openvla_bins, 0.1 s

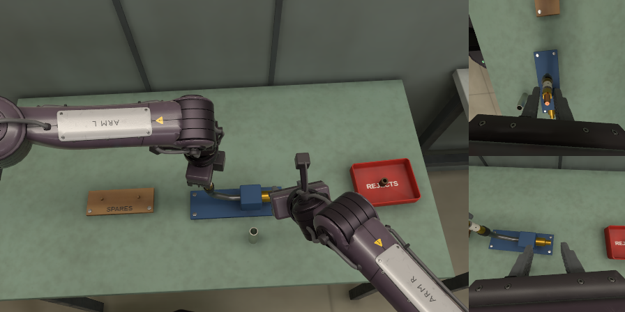R 118 72 890, -10 -15 98, 98 -21 7, 46. L -63 47 922, 2 43 90, 15 -89 42, 23. Base. Camera 1052, -2 -43 -90

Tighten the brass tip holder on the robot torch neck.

128 128 128 128 128 128 107 128 128 128 127 109 88 53 128 128 128
